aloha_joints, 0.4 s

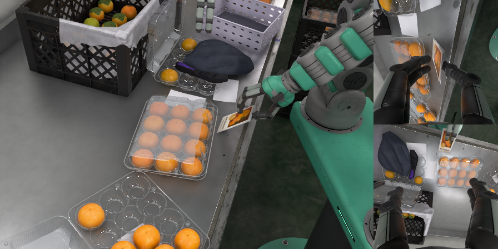R joints 7 1 1 20 -2 33 -85, 455 -279 335, 0 0 -100, 23 97 0, 126, tips 0 -75 146, 12 74 147, -12 74 147. L joints -71 2 -12 36 -49 3 100, 333 -178 77, 56 -23 -80, -71 36 -60, 17, tips 0 17 145, 12 -17 146, -12 -17 146. Camera 680 653 866, -15 -70 -70, -99 16 5
[-1.245, 0.042, -0.205, 0.629, -0.854, 0.053, 1.747, 0.14, 0.000, 0.017, 0.145, 0.012, -0.017, 0.146, -0.012, -0.017, 0.146, 0.124, 0.015, 0.021, 0.341, -0.043, 0.577, -1.476, 1.00, 0.000, -0.075, 0.146, 0.012, 0.074, 0.147, -0.012, 0.074, 0.147]

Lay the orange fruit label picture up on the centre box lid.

[-1.245, 0.042, -0.205, 0.629, -0.854, 0.053, 1.748, 0.11, 0.000, 0.014, 0.145, 0.012, -0.014, 0.146, -0.012, -0.013, 0.147, 0.124, 0.016, 0.021, 0.341, -0.043, 0.577, -1.476, 1.00, 0.000, -0.075, 0.146, 0.012, 0.074, 0.147, -0.012, 0.074, 0.147]
